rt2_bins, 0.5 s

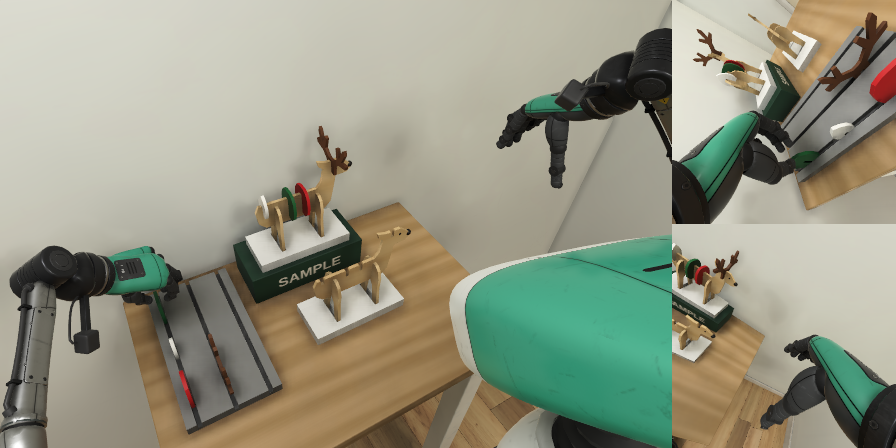R 453 -266 318, 0 0 -100, 100 0 0, 96, tips 15 -12 123, 21 106 124, 4 106 125, -13 107 122, -28 104 102. L 626 334 90, 38 -2 -93, -6 100 -4, 16, tips 15 -31 124, 24 -63 126, 6 -63 125, -10 -41 65, -21 -39 59. Base. Camera 51 272 730, 65 -32 -68, -43 -90 2

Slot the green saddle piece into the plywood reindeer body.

0 128 128 128 128 128 128 0 128 128 128 128 128 128 128 128 128 128 128 128 128 128 128 131 130 116 130 128 129 211 128 128 128 128 128 128 128 128 128 128 128 128 128 128 128 128 128 128
